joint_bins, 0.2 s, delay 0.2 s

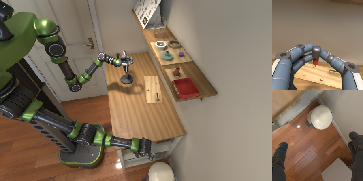R joints 6 40 50 8 -111 12, 691 -275 865, 30 -4 -95, 90 -31 29, 126, tips 0 -75 146, 12 74 147, -12 74 147. L joints 33 -5 132 66 -68 46, 568 374 1184, 96 26 -10, 26 -97 -1, 10, tips 0 12 143, 12 -16 146, -12 -14 145. Torso joints 665. Base. Camera 639 -552 1917, -2 64 -77, 100 5 1

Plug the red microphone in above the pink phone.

128 128 128 128 128 128 255 128 128 128 128 128 128 128 128 128 151 131 130 141 112 129 0 128 129 129 128 129 127 128 128 128 128 128 128 128
